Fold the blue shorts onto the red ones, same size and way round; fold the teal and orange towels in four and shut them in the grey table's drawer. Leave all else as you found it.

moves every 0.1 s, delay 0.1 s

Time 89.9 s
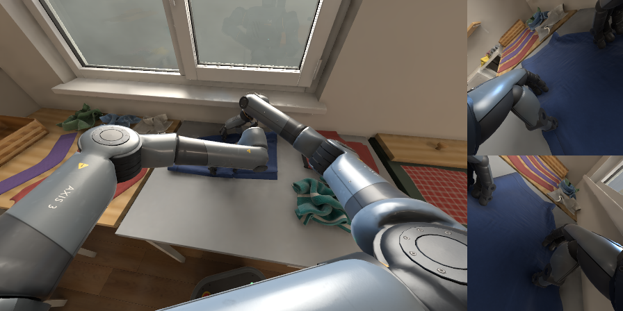C548 R496633395499600501402499518065t516505623i527586625m506587624r484586621e563581316 L488633349500600501598501482062t516494623i527417624m506413624r484416621e441558300 E488548

Rt500506500m500495500r500495500 Li500505500m500505500r500505500
R502506500t500507500i499495500r500495500 Lt500493500i500505500m500505500r500505500
Ri500495500m500495500r500495500 Li500505500m500505500r500505500
Rt500506500i500495500r500495500 Lt501494500i500505500m500505500r500505500
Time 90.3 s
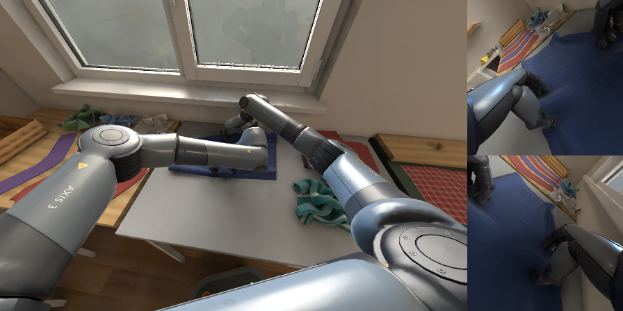C548 R496633395499600501402499518058t516509623i527582625m506582624r485579621e564581316 L489633349500600501598501482054t516490623i526422625m506417624r485422621e441558300 E488548

R501505501t501506501i500495500m500496501r500495500 Li500505500m500505500r500505500
Ri500495500m500496501r500494500 Lt500494500i500505500m500505500r500505500
Rt500506500i500495500m500496500r501494500 Li500505500r500505500
Rt500505500i500495500m500495500r501494500 Lt500495501i500505500m500505501r500505500
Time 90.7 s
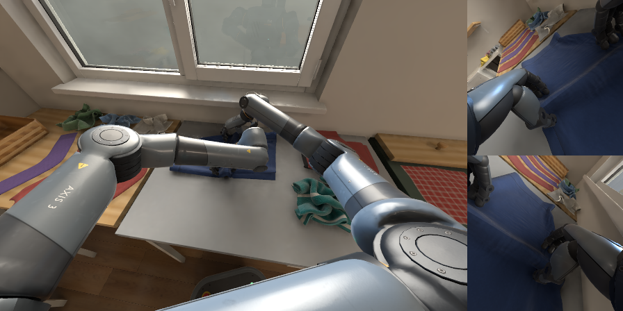C548 R496633395499600501402499518052t517511624i526579625m506579625r485574621e563581316 L489633349500600501598501482047t517487623i526425625m506421624r485427621e441558300 E488548

Rt500505500i500495500m500495500r501494500 Lt500495501i500505500r500505500
Rt500506500i500495500m500495500r501494499 Lt500495500i499505500m500505500r500505500
R500505500i500495500m500495500r501494499 L499505500t500494500i499506500m500506500r500505500
Ri500495500m500495500r501494500 Lt500493500i499506500m500506500r500505500
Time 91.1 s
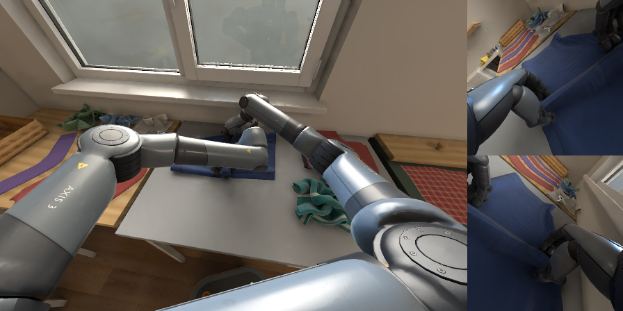C548 R496633395499600501402499518045t516513624i526574625m506574624r486567621e563581316 L489633349500600501598501482041t516485624i526430625m506425625r486433621e441558300 E488548

Rt501506500i499495500m500496500 Li499506500m500505500r500505500
R501506501t501506500i499494500m500495500r500495500 L500504500t501493500i499507500m500506500r500505500
Rt501507500i499494500r501494500 Lt501493500i499507500m500506500r500505500
R501505501t500508499i499493499m500496500r501494500 Lt501492499i499508499m500506499r500506500
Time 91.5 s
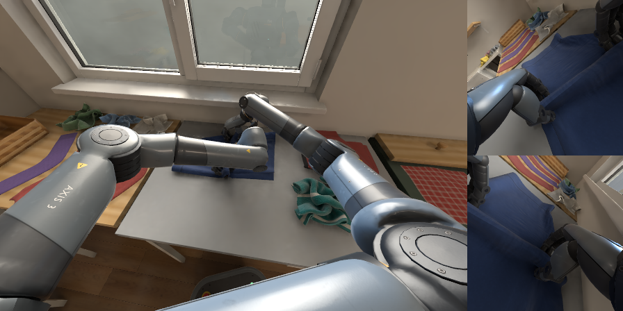C548 R496633395499600501402499518037t516516624i526570625m506569624r486562621e563581316 L488633349500600501598500482031t516481624i525436625m506431625r486439621e440558300 E488548

Rt500505499i499493499m500495500r501494500 Lt500492499i499508499m500506499r501506500
Rt500503499i499493499r501494499 Lt500492499i499508499m500506499r501506500
Rm500495500r501494499 Lt500494500i499507499m500505500r501506500
Rt500502500i500495500m500495500r501494500 Lt500499500i500505499m500504500r501506499
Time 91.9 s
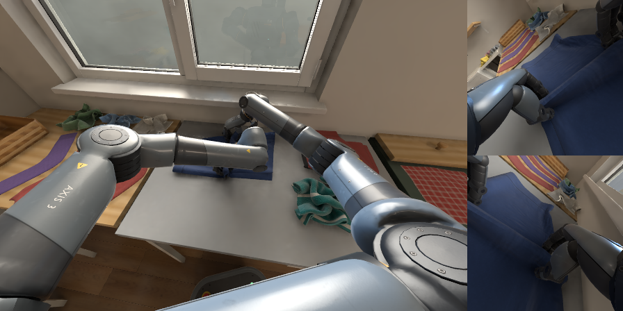C548 R496633395499600500402499518029t516518623i525563625m506563624r487553621e563581316 L488633349500600501598501482017t517475624i524443626m506438624r487447622e440558300 E488548

R502505500i500495500m500495500 Li500502499m500504500
Ri499494500m500495500r500497500 Lm500505500r500504499
Ri499493499m500495500 Lm500505500
R502506501i499493499m500495500 L501505500m500505500
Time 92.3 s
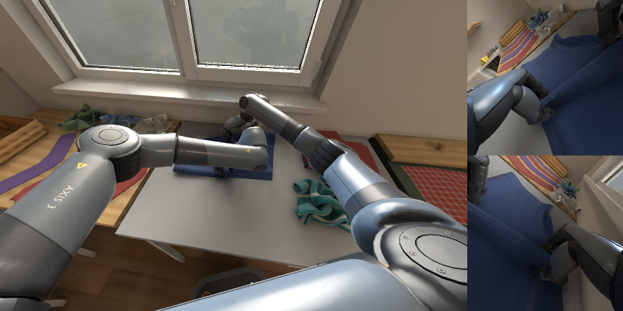C548 R496633395499600501402499518026t516517624i525561625m506558625r487549622e564581316 L488633349500600501598501482015t517475624i524444625m506442624r487450621e440558300 E488548

Ri499492499m500495500 Lm500505500
Rm500494500 Lm500506500
Ri499493499m500494500 L501504500t500496500m500502500r500500499
Ri499493499m500494500 Lt501486497i499506498m500503498
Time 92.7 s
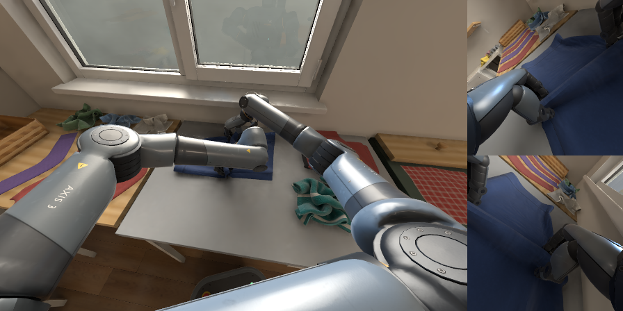C548 R496633395499600501402499518020t516517624i524554625m506553625r487548621e564581316 L488633349500600501598501482014t517476624i524445625m506446626r487452621e441558300 E488548

R503505501t501513499m500497498 L501505500t502477494i499511496m500506496r500501500
Rt502523496i499491496m500495497 Lt503472491i499514494m500508496
Rt503531492i499487494m500492495
R500505500t502529492i499488495m500492497 L499504500t502476492r500501500
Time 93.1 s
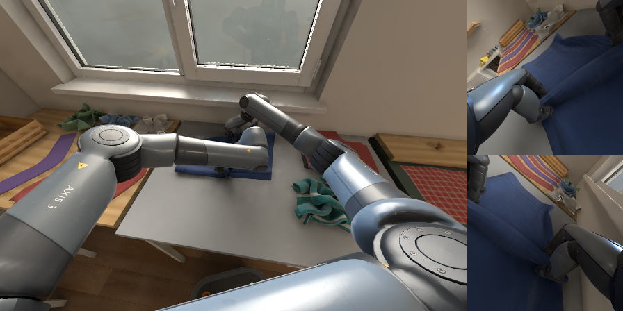C548 R497633395499600501402499518009t517523623i523546623m506550624r487548621e563581316 L489633349500600501598501482006t517470623i524448624m506447624r487452621e440558300 E488548

R498505501 L498504500t502476492i499513495m500508497
R499505501t503527492i499490495m500492497
Rt503528492i499488494 L499505500t502475492
Ri499488494 Li499514494m500509496
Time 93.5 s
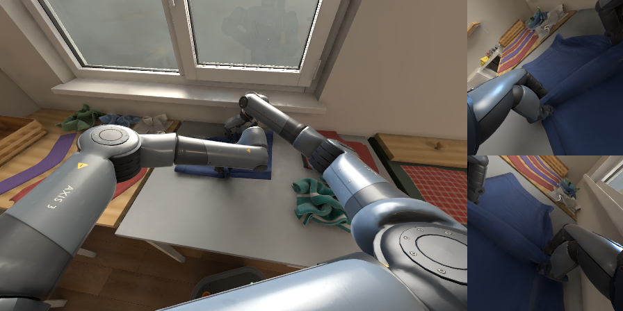C548 R496633395500600501402500518005t516526623i523546624m506548625r487548621e563581316 L488633349500600501598501482006t517470623i524448624m506448625r487452621e440558300 E488548

Lt502474491
R500505501
Li499514494m500509496
L499504500
hold
L498505500
R500504500
Lt502473491
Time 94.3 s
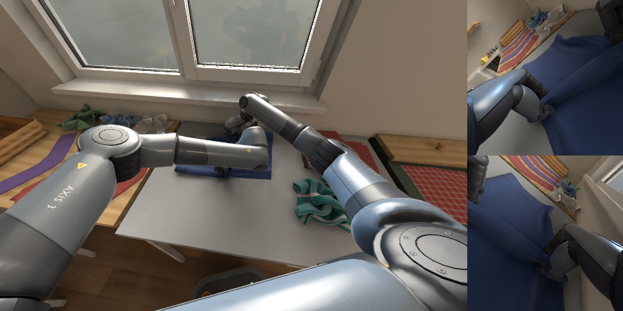C548 R496632395500600501402500518005t516527624i523547624m506549625r487548621e563581316 L488632349500600501598501482005t517470624i524448625m506448625r487452621e440558300 E488548

R499505501
R500505501 L499504500m500509496
Li499515494
L499505500m500510495
hold
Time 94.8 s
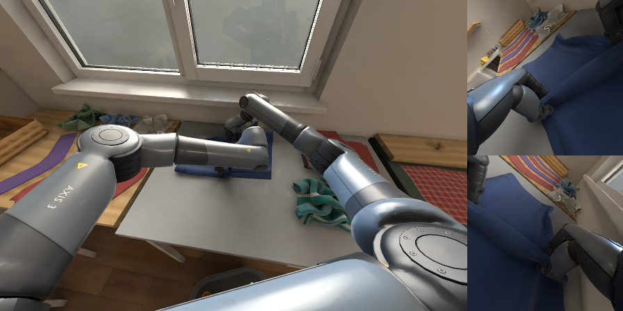C548 R496632395500600501402500518005t516527624i523547624m506549625r487548621e563581316 L489632349500600501598500482005t517470624i524448625m506448626r487452621e440558300 E488548

Lt502472490i499515494
hold
hold
hold
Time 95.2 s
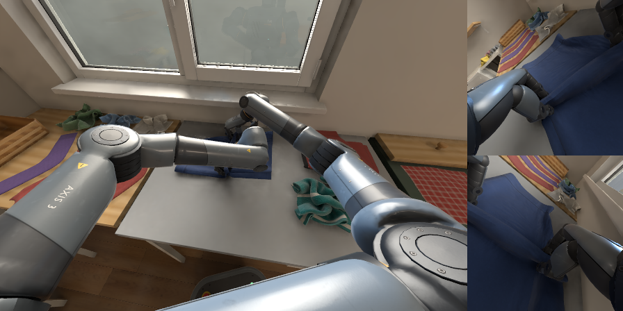C548 R497632395500600501402500518005t516527624i523547624m506549625r487548621e563581316 L489632349500600501598501482005t517470624i524449625m506448625r487452621e440558300 E488548

L499504500m500510495
hold
L499505500
Li499515494
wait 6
R500500501 L499500500
R500495501 L499494500
R500488501 L499488500m500510496
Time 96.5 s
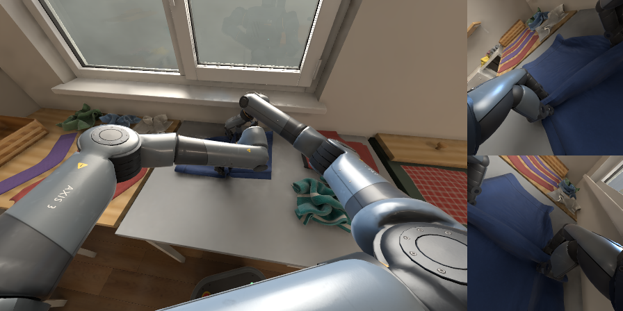C548 R497632395500600500402500518005t516527624i523547624m506549625r487548621e564581316 L489632349500600501598501482005t517471624i524450625m506449625r487452621e440558300 E488548

R500481501 L500482499t503471490
R500477500500499500500 L500478498499500500500e499481501
R500477500 L499479499i499515493m500510495e500474501
R501480501500500500500 L499481500e502473500
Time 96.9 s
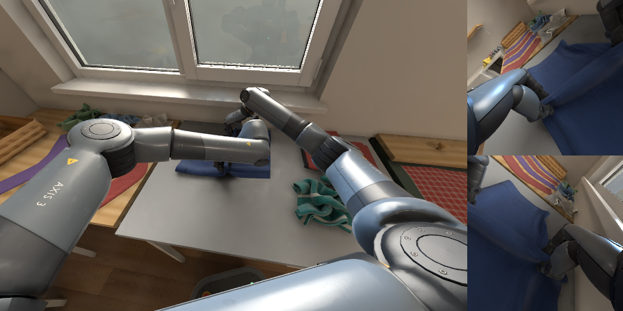C548 R497626394500600500402500518004t516528624i524548624m506549625r487548621e565578316 L488626348500600500598500482004t517470624i524450625m506450626r487452621e439553299 E488548

R501483501 L500483499e501477499
R501485501 L500486500e503481499
R500490501 L500490499e503486499
R500494501 L500495499
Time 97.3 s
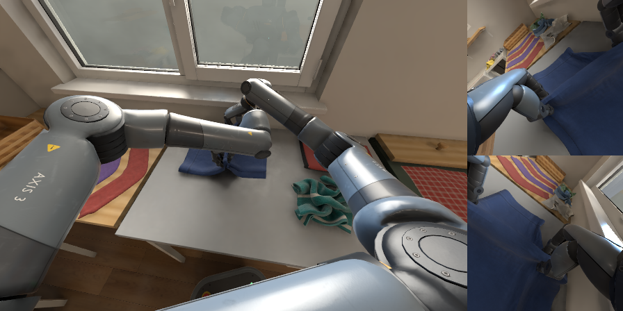C548 R497619394500600500402500517004t516528624i524548624m506549625r487548621e566576317 L488618348500600500598500482004t517470624i524450625m506450626r487452621e440543299 E488548

hold
hold
hold
L499500499
R500498500 L499498499
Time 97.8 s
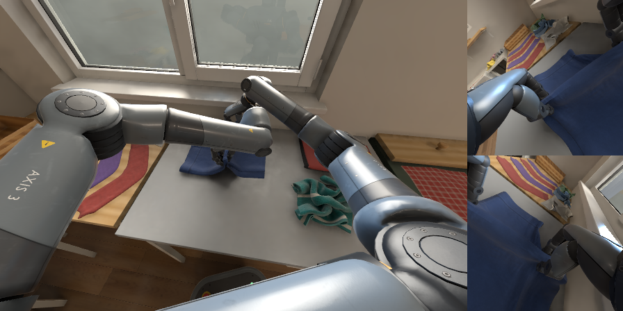C548 R497616394500600500402500517004t516528624i524548624m506549625r487548621e566575317 L488616348500600500598500482004t517470624i524449625m506450626r487452621e440541299 E488548

R500493500e499492501 L500494499e499493500
R501486501e499484501 L500487499e500486500
R501480500e499479501 L500480499e500481500
R501475500e500477501 L500475499e499478500
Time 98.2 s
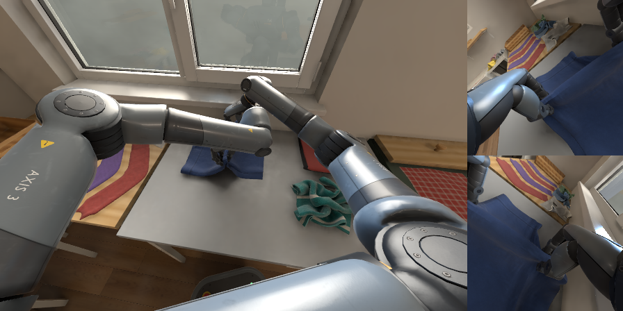C549 R497616394500600500402500517004t516528624i524548624m506549625r487548621e566575317 L488616348500600500598500482004t517470624i524449625m506450626r487452621e440541299 E488548

R501472500e500475501 L500473499e499476500
R500475500e499477501 L500476499e499477500
R500477501e499477501 L500478499e500478500
R501478501e499478501 L500478500e500479500
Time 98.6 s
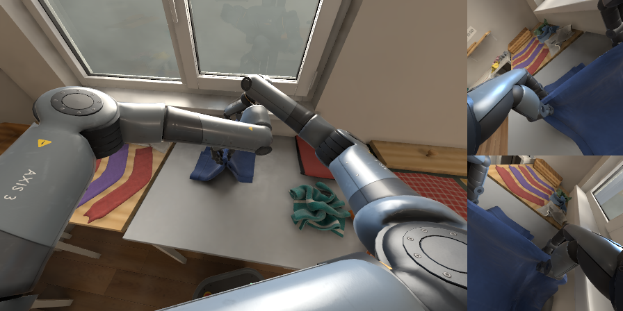C548 R497615394500600500402500517004t516528624i524548624m506549625r487548621e566573317 L488615348500600500598500482004t517470624i524449625m506450626r487452621e440539299 E488548

R501478501e499478501 L500478500e500479500
R500479500e499478500 L500480499e500479500
R500479500e499478500 L500479499e500479500
R501479500e499478500 L501479499e500479500
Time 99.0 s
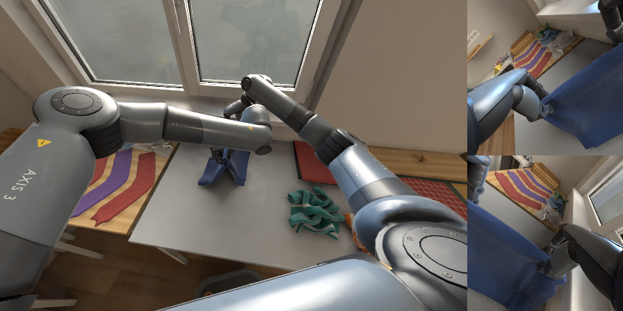C548 R497615394500600500402500517004t516528624i524548624m506549625r487548621e566573317 L488615349500600500598500482004t517470624i524449625m506450626r487452621e440539299 E488548

R501483500e499479500 L501484499e501481500
R500490500e499486500 L500491499e501488499
hold
R501500501
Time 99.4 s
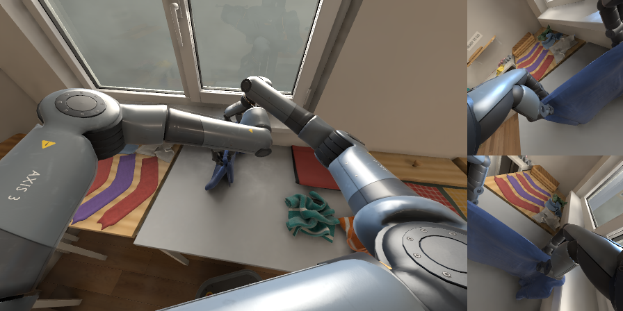C548 R497617394500600500402500517004t516528624i524548624m506549625r487548621e566575317 L488617349500600500598500482004t517470624i524450625m506450626r487452621e440541299 E488548

hold
hold
hold
hold
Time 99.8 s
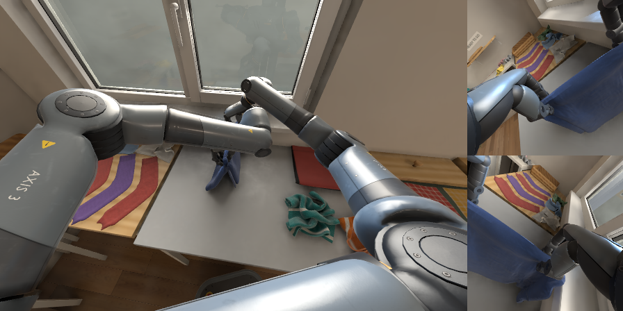C549 R497617394500600500402500517004t516528624i524548624m506549625r487548621e566575317 L488617348500600500598500482004t517470624i524449625m506450626r487452621e440541299 E488548

hold
hold
hold
L500499499
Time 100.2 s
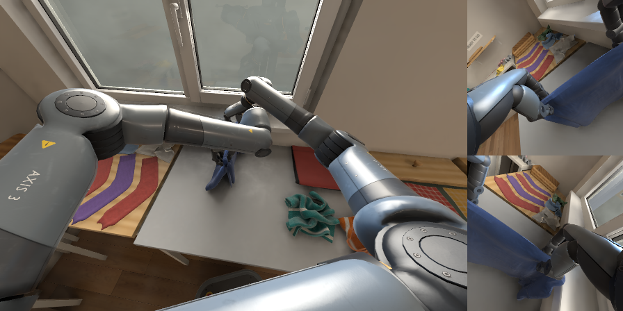C548 R497617394500600500402500517004t516528624i524548624m506549625r487548621e566575317 L488617348500600500598500482004t517470624i524449625m506450626r487452621e440541299 E488548

hold
hold
R501492500500501499500 L499493499500501500500
R502484499500503499500 L498486500500503500500
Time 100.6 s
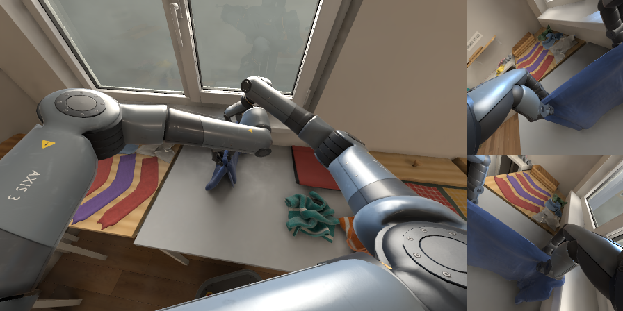C548 R497617394500600500402500517004t516528624i524548624m506549625r487548621e566575317 L488616348500600500598500482004t517470624i524449625m506450626r487452621e440541299 E488548

R504476498501506500500 L496479501500505499500e494478496
R505471497501508500500 L495474501500507499500e493471494
R508472497500510499500 L493473503500510500500e489476494
R509475499500512499500 L492476506500513500500
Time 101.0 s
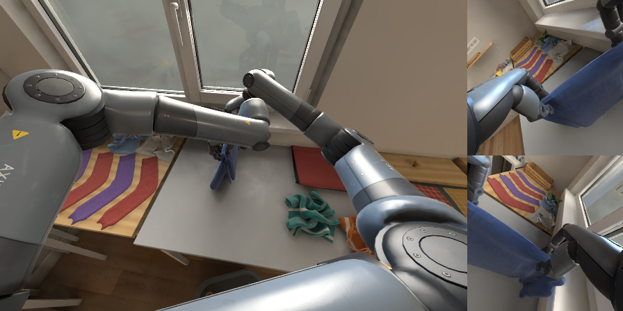C548 R498608394500600500403500525004t516528624i524548624m506549625r487548621e570573317 L487608349501600500597499475004t517470624i524449625m506450626r487452621e438533297 E488548

R510479501500513500500 L490479508500514500500
R511481501500514500500 L489482509499513500500
R511483501500514500500 L490484510499513500500
R510485500500514500500 L491485511500514500500
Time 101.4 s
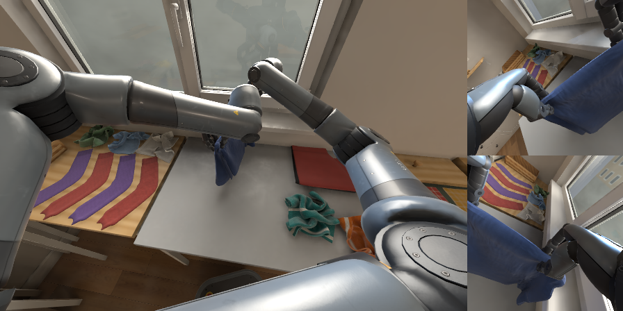C548 R503599394501600500410501544004t516528624i524548624m506549625r487548621e577571315 L483599352501600499590499456004t517470624i524449625m506450626r487452621e431527295 E488548

R510487500500513500500 L492487512500514500500
R509489501500513500500 L491489513500513500500
R508491501500513500500 L492491514500513500500
R509493500500514499500 L492493514500514500500e487503497
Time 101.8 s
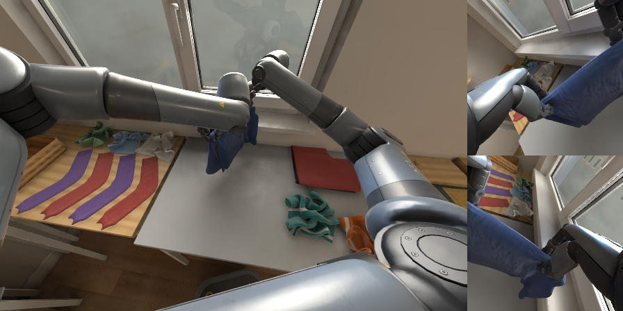C548 R507593394500600500420500559004t516528623i524548624m506549625r487548621e581569314 L479594357500600499580499440004t518470624i524449625m506450626r487452621e425525293 E488548

R509494500500514499500 L493494515500514500500
R507495500500513500500 L493495515500513500500
R506496501500512500500 L494497515500512499500
R506497501500511499500 L495498514501511499500
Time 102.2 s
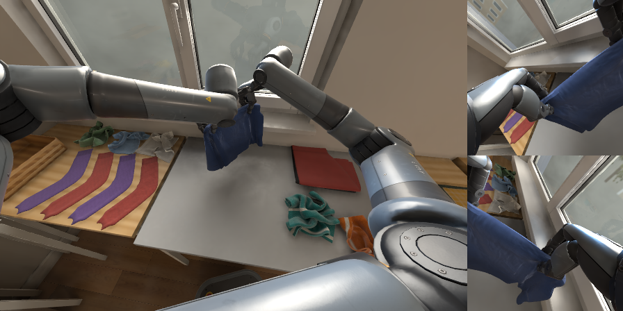C548 R511590394500600500436500577004t515528623i524548624m506549625r487549621e584569312 L476591365500600499564499423003t518470624i524449625m506450626r487452621e420526291 E488548

R504498500500508499500t504526492 L496498511501508500500
R503499500500506500500 L497499508500506500500
L499499504
L500499501
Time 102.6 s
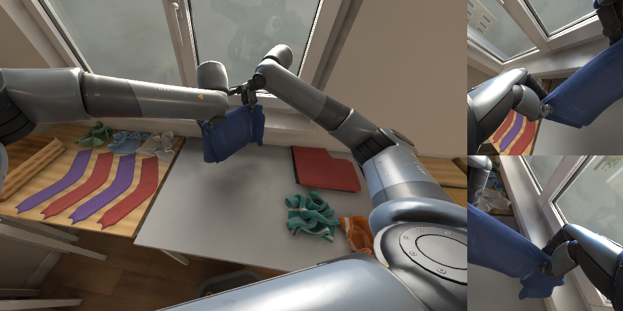C548 R512590395500600500447500585004t515528624i524548624m506549626r487549621e585569312 L474590370500600500553500415003t518470624i524449625m506450626r487452621e418527291 E488548

Rt504526491
R500499499
hold
hold
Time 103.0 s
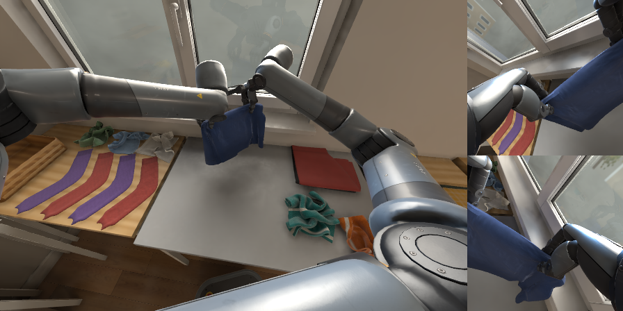C548 R513590395500600500447500585004t515528624i524548624m506549626r487549621e585569312 L474590370500600500553499415003t518470624i524449625m506450626r487452621e417527291 E488548

hold
L500499499
hold
hold
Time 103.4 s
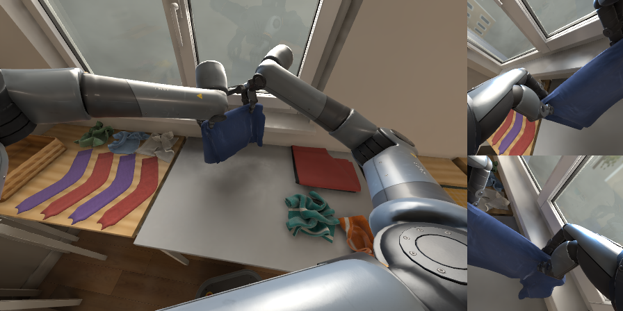C548 R513590394500600500447500585004t515528624i524548624m506549626r487549621e585569312 L474590370500600500553499415003t518470624i524449625m506450626r487452621e417527291 E488548

hold
hold
hold
hold
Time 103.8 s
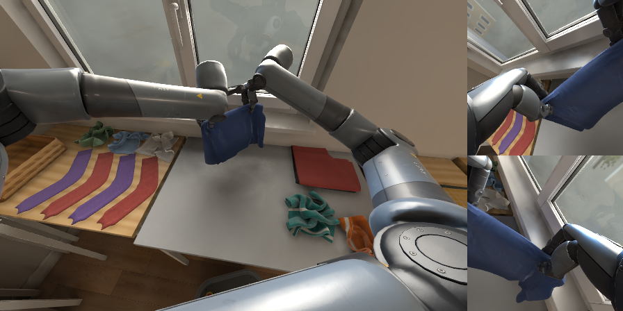C548 R513590394500600500447500585004t515528624i524548624m506549626r487549621e585569312 L474590370500600500553499415003t518470624i524449625m506450626r487452621e417527291 E488548

E506495
E519483
E530474
E528476
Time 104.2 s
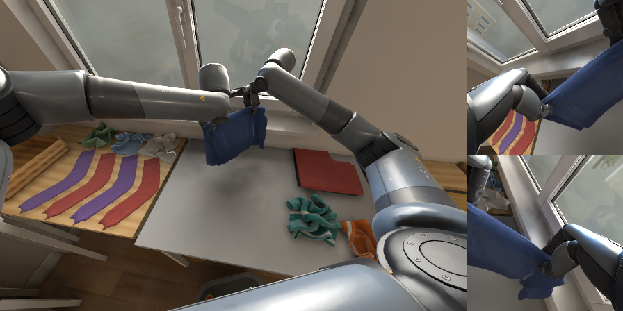C547 R517590394500600500449500586004t515528624i524548624m506549626r487549621e587569309 L478591371500600500551499414003t518470624i524449625m506450626r487452621e419527293 E489547

hold
hold
hold
hold
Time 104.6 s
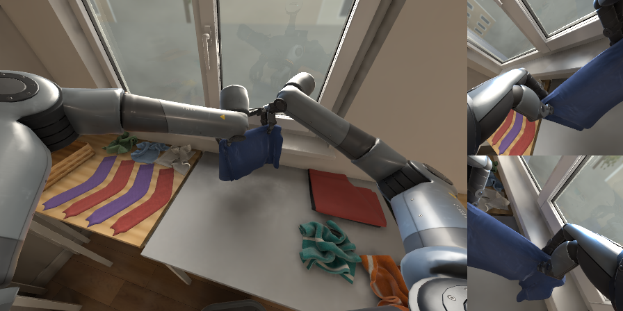C543 R532592391500600500458500591004t515528624i524548624m506549626r487549621e594571300 L491592371500600500542499409003t518470624i524449625m506450626r487452621e425529299 E495542

hold
hold
hold
hold
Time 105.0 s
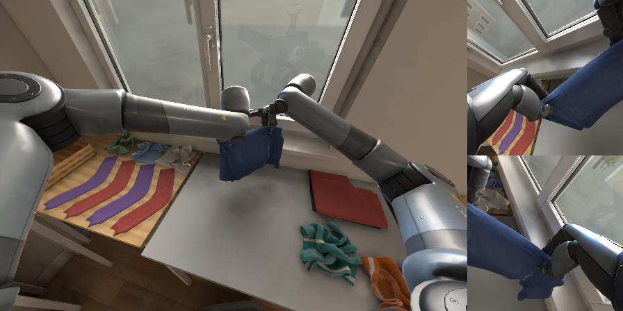C542 R533592391500600500458500591004t515528624i524548624m506549626r487549621e594571299 L492592371500600500542499409003t518470624i524449625m506450626r487452621e426529299 E495542

hold
L499500499
B500500495
B500500486
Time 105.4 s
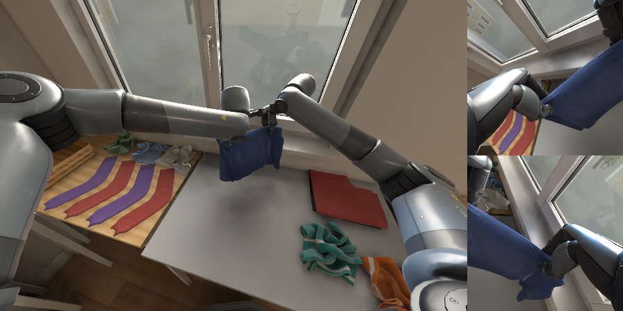C542 R533592391500600500458500591004t515528624i524548624m506549626r487549621e594571299 L491592371500600500542500409003t518470624i524449625m506450626r487452621e426529299 E495542

R500499500 L500499499 B500500473
R502499500 L502499499 B500500461
R504499499 B500500450
L503499499 B500500442
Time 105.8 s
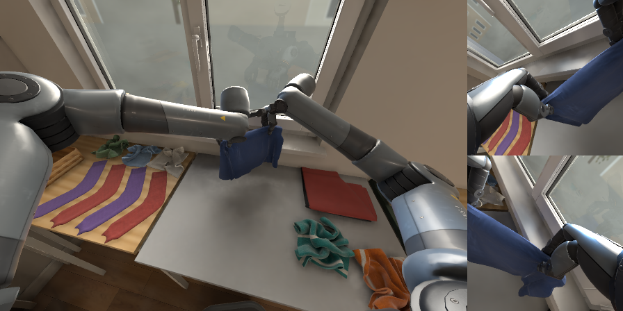C542 R533592391501600500458501591004t515528624i524548624m506549626r487549622e595571299 L492593371501600500542499409003t518470624i524449625m506450626r487452621e426529299 E495542

B500500435
R501499499 B500500430
L500499499 B500500426
B500500423
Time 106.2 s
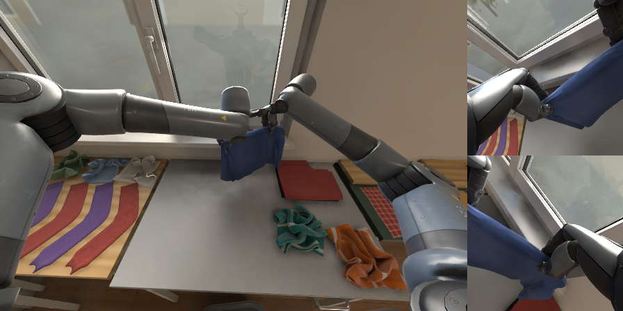C542 R533592390500600500458501591004t515528624i524548624m506549626r487549622e597571297 L492593371500600499542499409003t518469624i524449625m506450626r487452621e428529301 E495542

B500500423
B500500426
B500500430
B500500436
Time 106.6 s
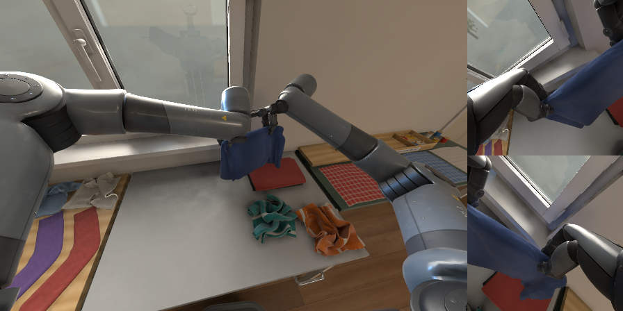C542 R533592390500600500458500591004t514528624i524548624m506549626r487549622e594571299 L492593371500600499542499409003t518469624i524449625m506450626r487452621e426529299 E495542

B500500445
B500500455
R498499500 L498499500 B500500465
B500500476
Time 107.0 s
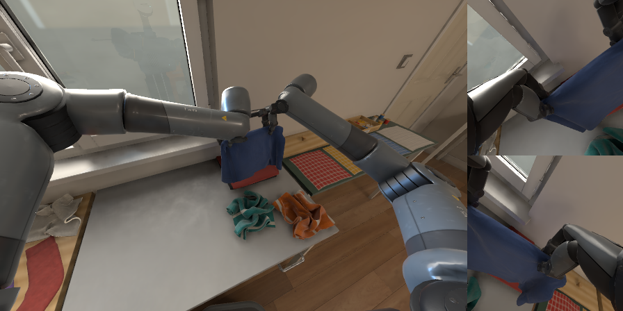C542 R533592390500600500458500591004t514528624i524548624m506549626r487549622e594571299 L492593371500600500542500409003t518469624i524449625m506450626r487452621e426529299 E495542

L497499499 B499500488
R497499499 L497499499
hold
hold
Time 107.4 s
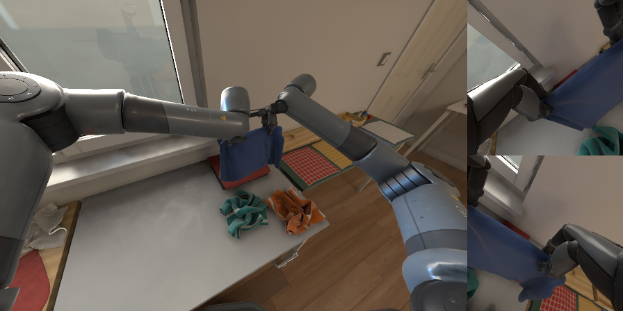C542 R533592390500600500458500591004t514528624i524548624m506549626r487549622e594571299 L491592371500600500542500409003t518469624i524449625m506450626r487452621e425529299 E495542

hold
hold
R501499500
hold
